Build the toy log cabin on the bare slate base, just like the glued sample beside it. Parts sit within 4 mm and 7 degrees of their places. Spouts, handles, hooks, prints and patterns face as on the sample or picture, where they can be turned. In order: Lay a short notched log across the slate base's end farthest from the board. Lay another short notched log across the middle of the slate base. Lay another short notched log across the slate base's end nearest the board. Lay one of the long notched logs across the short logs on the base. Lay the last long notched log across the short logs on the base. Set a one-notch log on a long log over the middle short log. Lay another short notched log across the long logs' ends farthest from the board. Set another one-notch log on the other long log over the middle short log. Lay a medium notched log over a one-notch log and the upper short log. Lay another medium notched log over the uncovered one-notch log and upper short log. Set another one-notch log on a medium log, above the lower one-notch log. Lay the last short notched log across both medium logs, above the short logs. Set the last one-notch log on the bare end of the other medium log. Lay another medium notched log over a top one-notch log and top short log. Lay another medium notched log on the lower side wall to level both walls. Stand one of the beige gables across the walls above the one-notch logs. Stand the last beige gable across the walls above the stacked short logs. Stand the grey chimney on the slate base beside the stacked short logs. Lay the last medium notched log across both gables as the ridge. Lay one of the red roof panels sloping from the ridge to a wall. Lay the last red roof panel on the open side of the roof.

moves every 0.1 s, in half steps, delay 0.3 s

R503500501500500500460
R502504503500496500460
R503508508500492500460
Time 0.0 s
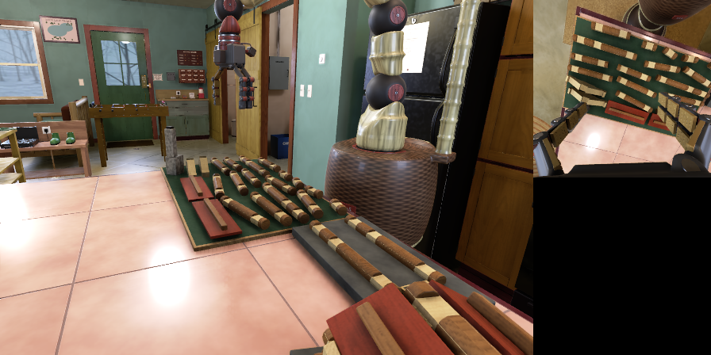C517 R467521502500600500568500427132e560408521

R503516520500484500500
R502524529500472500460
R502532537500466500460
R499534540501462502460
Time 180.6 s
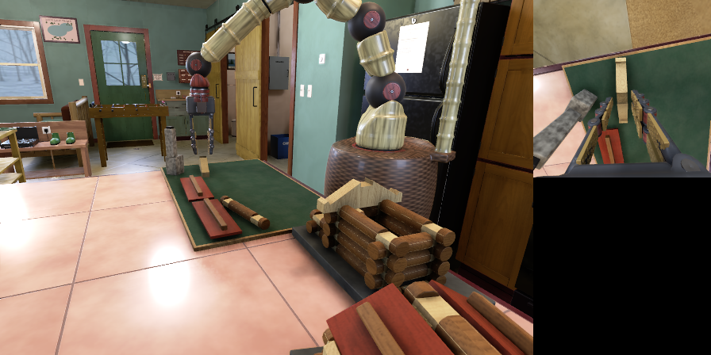C517 R438559528500600500596500527038e525431528

R504542500
R503546501500500500462
R503536501
R503522501
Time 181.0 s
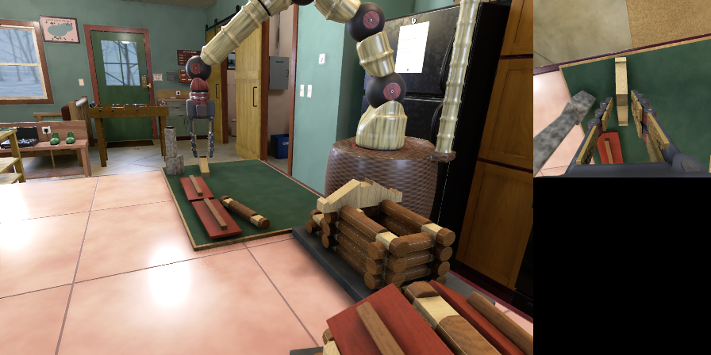C517 R438563528500600499596500527038e524433528

hold
R504502500
hold
hold
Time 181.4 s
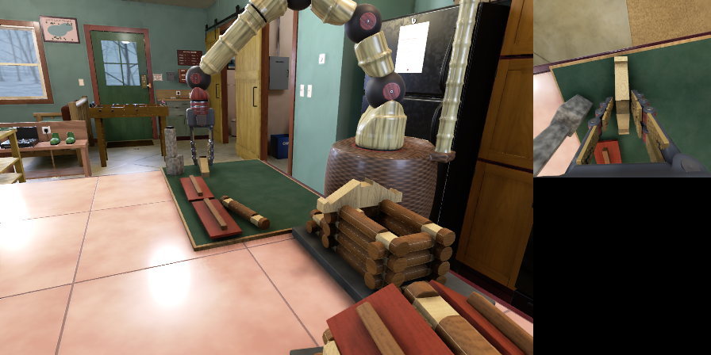C517 R438570528500600499596500527034e520436528

hold
R505486497
R508470490500498500500
R521446473500492500500
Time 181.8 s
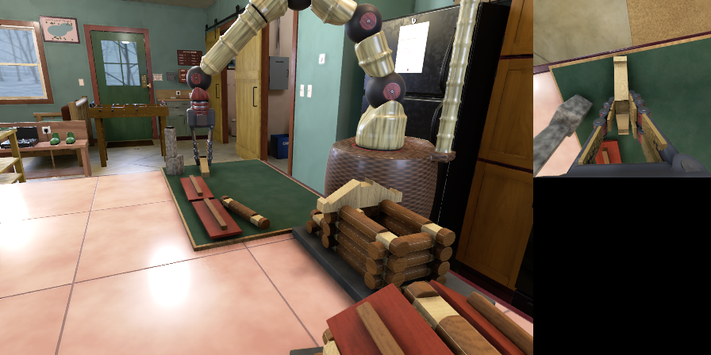C517 R438570528500600499596500527024e520436528

R535432454500486500500
R547430435500480500500
R556440423500478500500
R559452416499476498500
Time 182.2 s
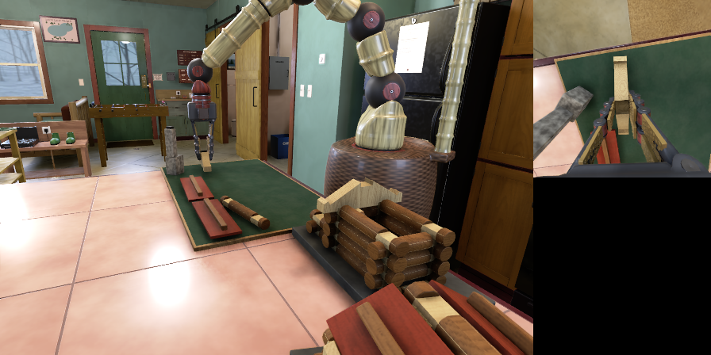C517 R441562524500600499595500530024e524433527

R560456415499476498500
R562462414499474498500
R563466411499474498500
R564470410499474498500
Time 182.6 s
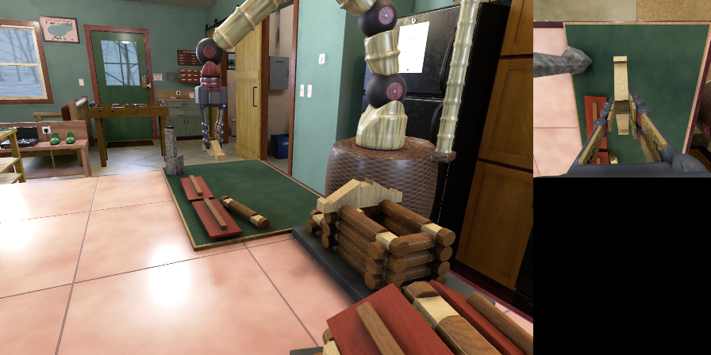C517 R452550508499600500589500546024e537423521

R563472409499474498500
R565474408499474498500
R565474408497474499500
R566478409497474499500
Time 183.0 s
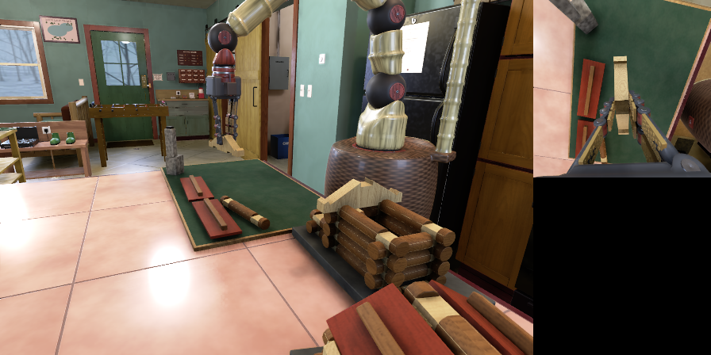C517 R465542489500600500579500562024e548417515

R566480409499474498500
R565482408499472498500
R564484406499472498500
R565484408499474498500
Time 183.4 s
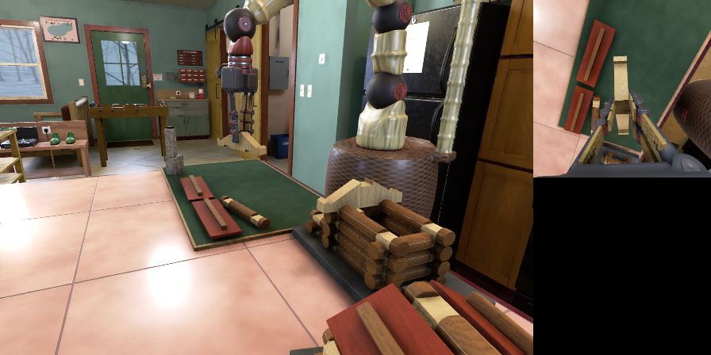C517 R479537470499600500566500575024e557413510

R565486408499474498500
R563486409497472499500
R563488409497472499500
R563490409499474498500
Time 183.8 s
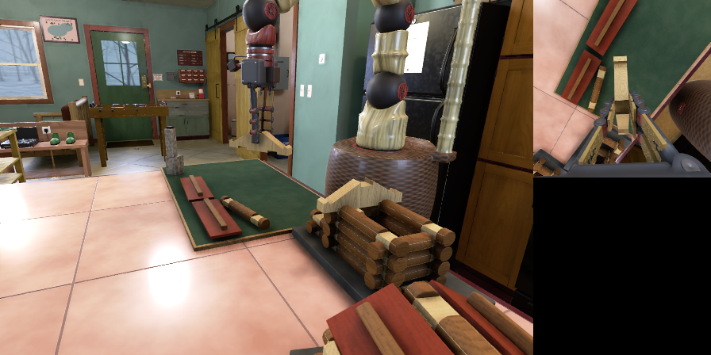C517 R493533450500600501550500587024e564412505

R565492408499474498500
R564494406499472498500
R563494409499472498500
R563496409497472499500
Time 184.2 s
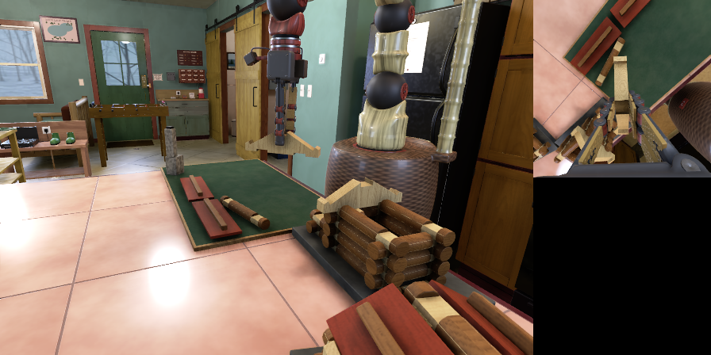C517 R506530430500600501532499595024e568412499

R563496409496474498500
R563498409499474498500
R563500409499472498500
R565504408497472499500
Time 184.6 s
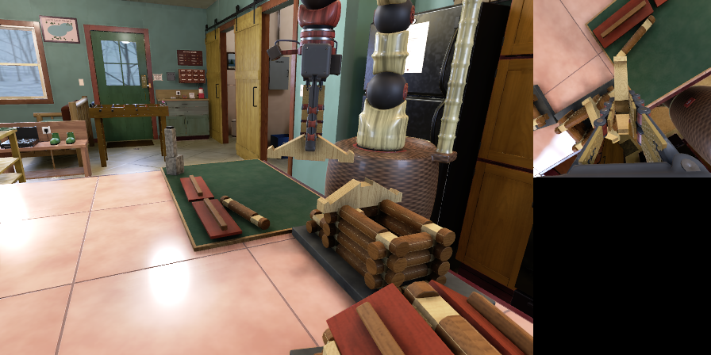C517 R520529410499600501512499599024e570413490

R563506409497474499500
R563508409497474499500
R562514410499474498500
R561522412499474498500
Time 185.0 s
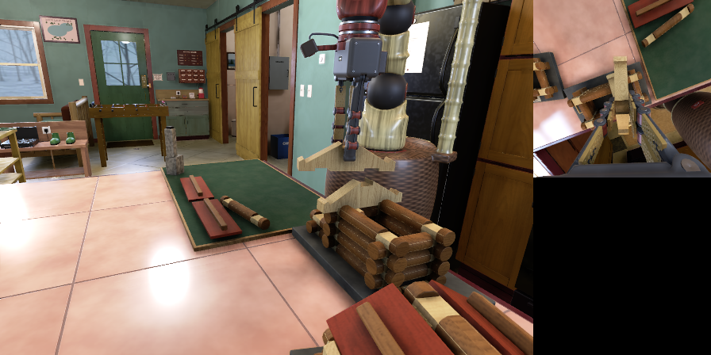C517 R534529390500600501492499600024e573417479

R557528417497474499500
R547536435497480499500
R534540456497486499500
R517534478497492499500
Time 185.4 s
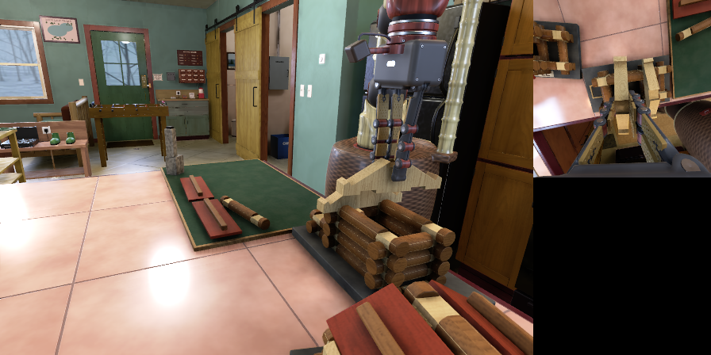C517 R547532370500600501473499596024e575424465

R506524494
R501514502
R500508504
hold
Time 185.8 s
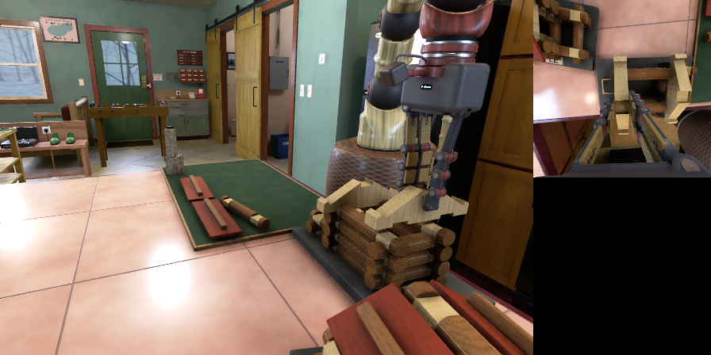C517 R553539361500600500464500593024e577431456

hold
hold
hold
hold
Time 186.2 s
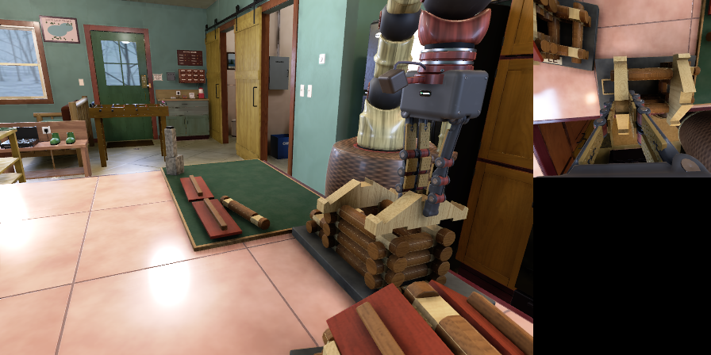C517 R553541362500600500464500593024e577431456

R499500506
R497500507
R497500507
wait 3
R500504504
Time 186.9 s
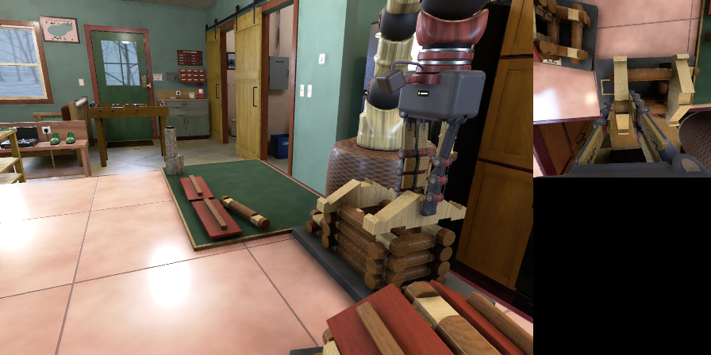C517 R553541362500600500464500593024e577431456

R500512504
R500518504499500498500
R499520503
R498518504
R499514503
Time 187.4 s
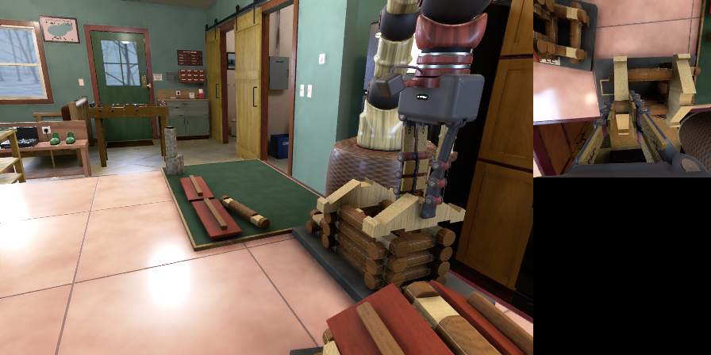C517 R553543362500600500464500593024e577432456

hold
hold
R500500504
hold
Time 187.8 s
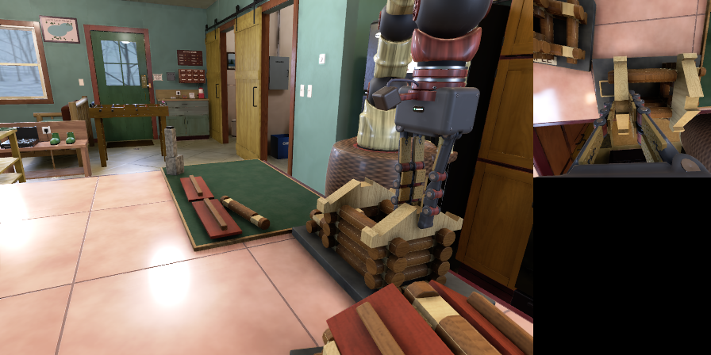C517 R553546362501600500464500593024e576433455

R499500503500500500511
R499500503
hold
hold
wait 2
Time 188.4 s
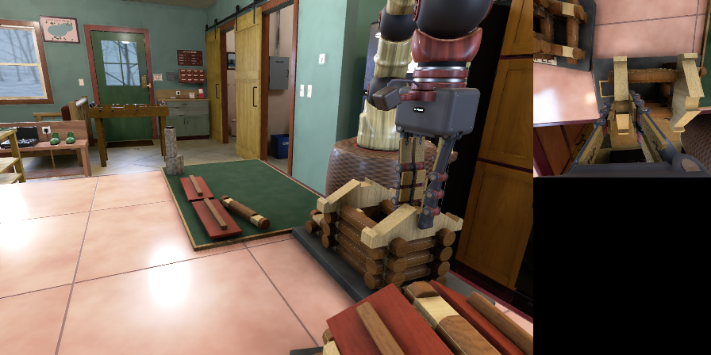C517 R553546362501600500464500593024e576433455

hold
hold
R500484504
R499466506
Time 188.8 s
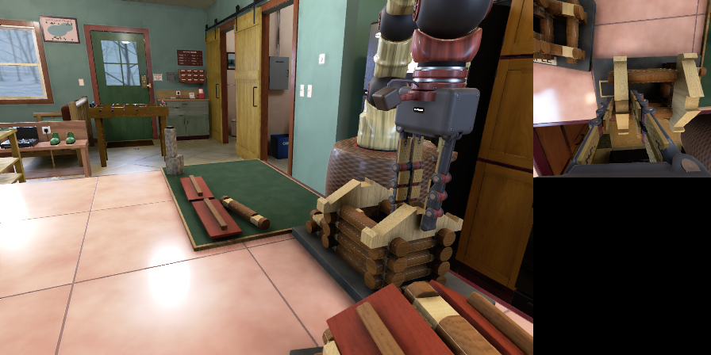C517 R553546362501600500464500593035e576433455

R491442515
R479430530500504500500
R456438554500508500500
R435460574500510500500
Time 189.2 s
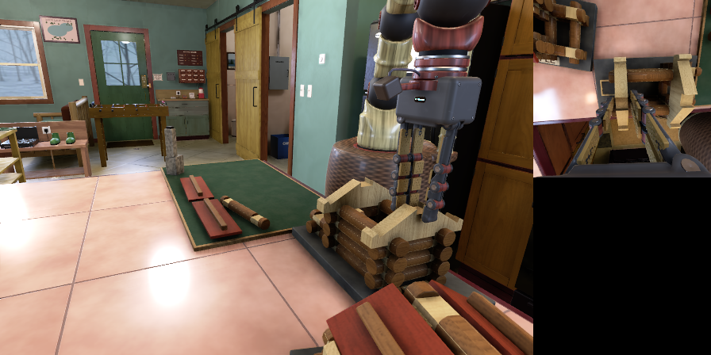C517 R552542362501600500464500593035e577432456

R425478584500510500500
R424482585500510500500
R425484587503512501500
R426486589503512501500
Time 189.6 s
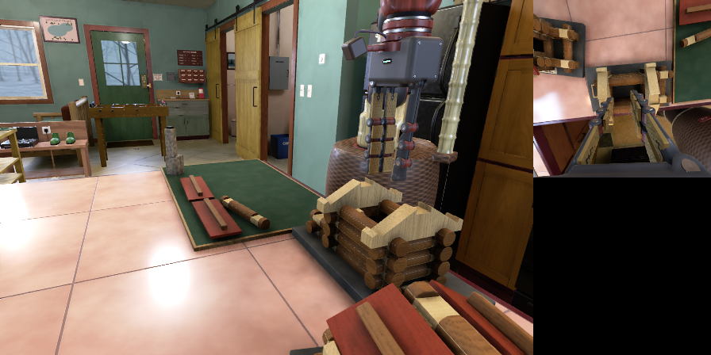C517 R542530374501600499470501595035e575424466

R426488589501512502500
R425490587501512502500
R425490587503512501500
R425492587502512499500
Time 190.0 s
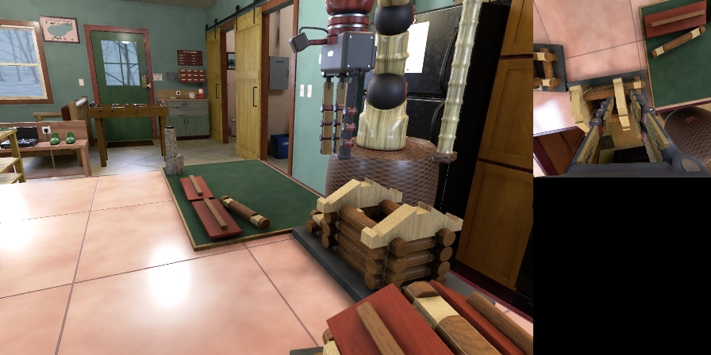C517 R526527392501600499478501598035e570418477

R424494585500512500500
R423494588501510502500
R423494588501510502500
R425494587501512502500
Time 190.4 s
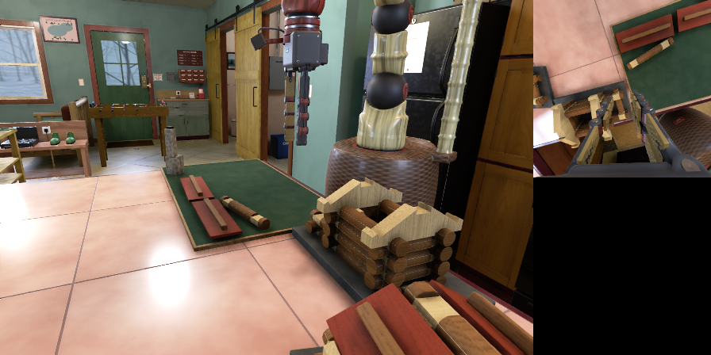C517 R509525410501600499487501599035e566415487

R425496587501512502500
R425496587501512502500
R425496587501512502500
R425498587503512501500
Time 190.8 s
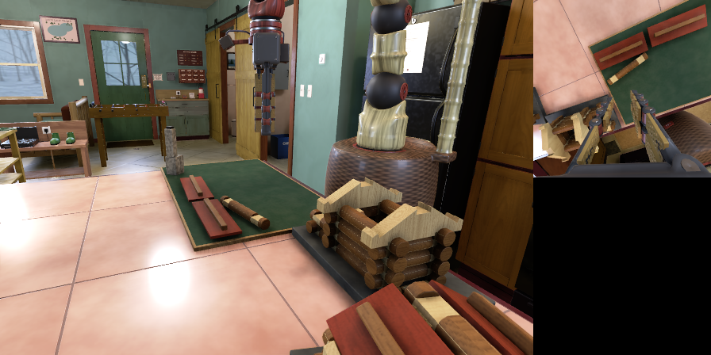C517 R493523428501600499495501600035e562413495

R425498587503512501500
R425500587501512502500
R425498587501512502500
R425500587501512502500
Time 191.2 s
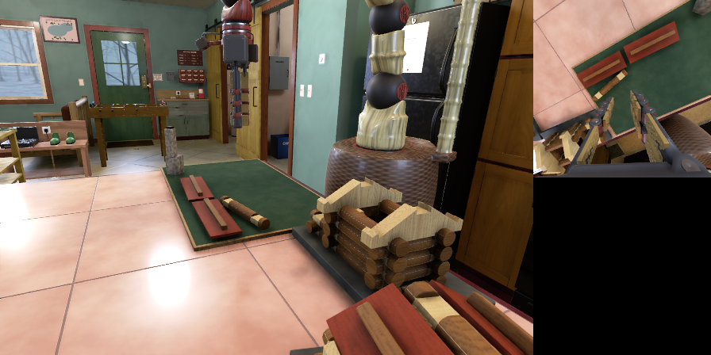C517 R477523446501600499504501600035e557414501

R425502584501510502500
R426502586501510502500
R426502586501512502500
R426502586501512502500
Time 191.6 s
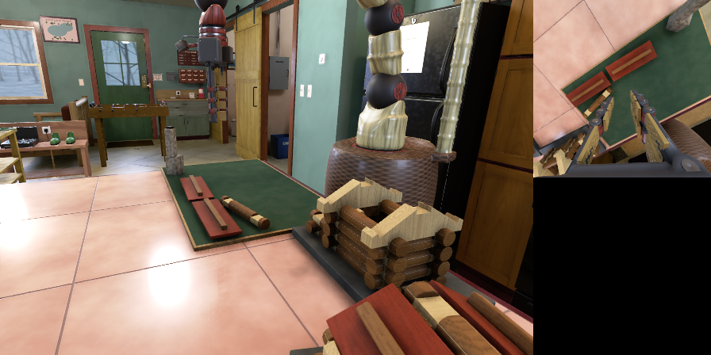C517 R460522464501600499513501599035e549415506

R427504583501512502500
R427506583503512501500
R427508583502512503500
R428510585502512503500
